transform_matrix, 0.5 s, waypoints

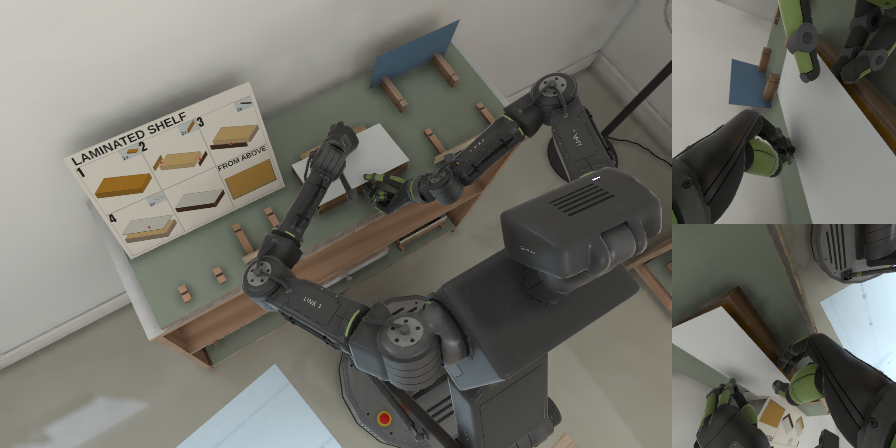R 447 7 89, 85 49 -20, -27 8 -96, 16, tips 15 33 124, 24 65 125, 7 63 125, -10 41 62, -22 40 56. L 586 31 76, 57 9 -82, -18 98 -1, 0, tips 15 -40 124, 23 -49 125, 6 -49 125, -10 -41 61, -22 -40 55. Base. Camera 24 417 1222, 30 -23 -93, -50 -86 5
right matrix: 0.459 -0.267 0.847 0.447 -0.866 0.078 0.494 0.007 -0.198 -0.960 -0.196 0.089; gripper: 0.016; thumb: 0.015 0.033 0.124; index: 0.024 0.065 0.125; middle: 0.007 0.063 0.125; ring: -0.010 0.041 0.062; little: -0.022 0.040 0.056
left matrix: -0.805 -0.180 0.565 0.586 -0.154 0.984 0.093 0.031 -0.573 -0.012 -0.820 0.076; gripper: 0.000; thumb: 0.015 -0.040 0.124; index: 0.023 -0.049 0.125; middle: 0.006 -0.049 0.125; ring: -0.010 -0.041 0.061; little: -0.022 -0.040 0.055
base: 0.000 0.000 0.000

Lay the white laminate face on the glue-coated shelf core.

right matrix: 0.455 -0.271 0.849 0.426 -0.867 0.084 0.491 0.002 -0.204 -0.959 -0.196 0.078; gripper: 0.012; thumb: 0.015 0.032 0.124; index: 0.024 0.060 0.125; middle: 0.006 0.061 0.125; ring: -0.010 0.041 0.066; little: -0.022 0.040 0.058
left matrix: -0.807 -0.181 0.562 0.583 -0.153 0.984 0.097 0.031 -0.570 -0.008 -0.822 0.076; thumb: 0.016 -0.044 0.123; index: 0.024 -0.049 0.125; middle: 0.006 -0.048 0.124; little: -0.021 -0.040 0.055
